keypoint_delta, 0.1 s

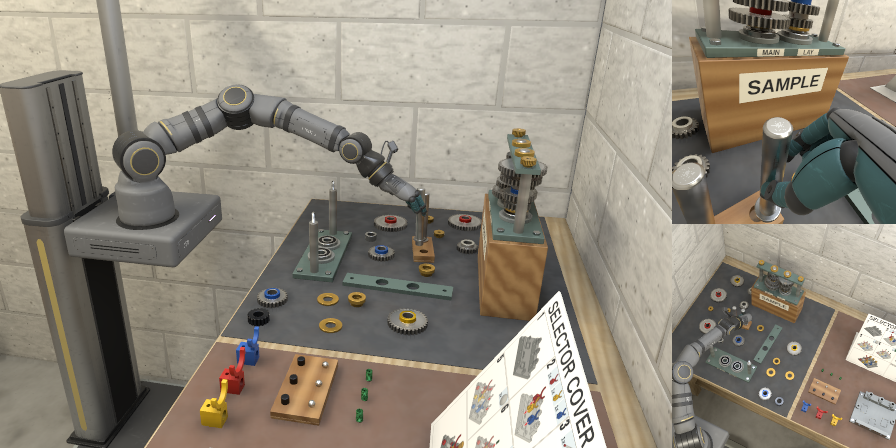R 200 530 1249, 51 82 27, 47 0 -88, 7, tips 11 25 104, 15 51 105, 5 38 53. Base. Camera 1478, 0 41 91, 100 0 0

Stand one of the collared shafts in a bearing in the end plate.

R441490515511499486501500495t504523491i503477489m500500499 B500500500
